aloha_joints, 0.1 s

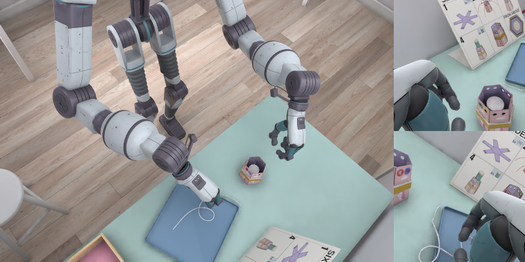R joints 22 26 -15 102 26 -67 9, 676 -224 848, 5 7 -100, 98 20 6, 5, tips 24 40 133, 27 76 135, 9 55 92. L joints 31 12 -14 97 33 -78 10, 703 69 915, -10 -33 -94, -96 27 1, 6, tips 24 -40 133, 26 -77 135, 8 -54 93. Torso joints 561. Base. Camera 880 -490 1932, -34 32 -88, 60 80 6
[0.543, 0.205, -0.243, 1.701, 0.584, -1.367, 0.172, 0.05, 0.024, -0.040, 0.133, 0.026, -0.077, 0.135, 0.008, -0.054, 0.093, 0.385, 0.447, -0.261, 1.785, 0.460, -1.173, 0.162, 0.04, 0.024, 0.040, 0.133, 0.027, 0.076, 0.135, 0.009, 0.055, 0.092, 0.561, 0.000, 0.000, 0.000]

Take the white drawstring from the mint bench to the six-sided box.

[0.544, 0.205, -0.243, 1.701, 0.583, -1.367, 0.172, 0.04, 0.024, -0.040, 0.133, 0.026, -0.077, 0.135, 0.009, -0.054, 0.094, 0.386, 0.456, -0.281, 1.791, 0.422, -1.174, 0.148, 0.04, 0.024, 0.040, 0.133, 0.027, 0.075, 0.135, 0.009, 0.055, 0.093, 0.561, 0.000, 0.000, 0.000]
